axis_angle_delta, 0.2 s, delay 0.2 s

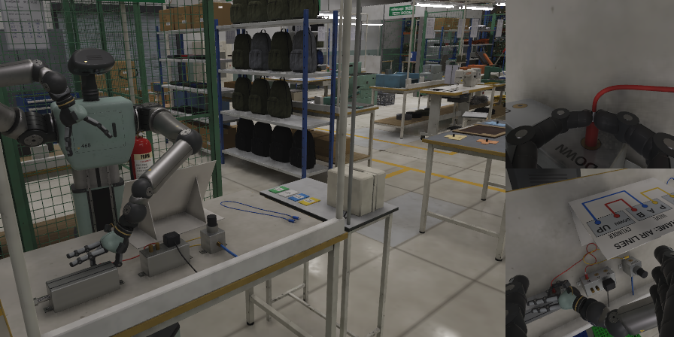R 286 -64 420, 0 35 -94, 0 94 35, 126, tips 0 -75 145, 23 74 147, 0 74 147, -23 74 147. L 534 -122 38, -11 -58 -81, -15 81 -57, 0, tips 0 13 131, 23 -104 128, 0 -5 132, -23 -103 128. Base. Camera 1862 -259 754, -84 47 -29, 49 87 -2

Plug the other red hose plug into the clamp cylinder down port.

right position: 0.2 0.0 -0.1; rotation: 0.13 0.98 0.13 0.1
left position: 0.3 0.1 0.1; rotation: -0.01 -0.82 0.57 1.1; gripper: 0.0; thumb: 0.0 -0.7 -0.4; index: 0.0 -0.1 -0.1; middle: 0.0 1.2 -0.9; ring: 0.0 0.1 0.1
base: 0.0 0.0 0.0
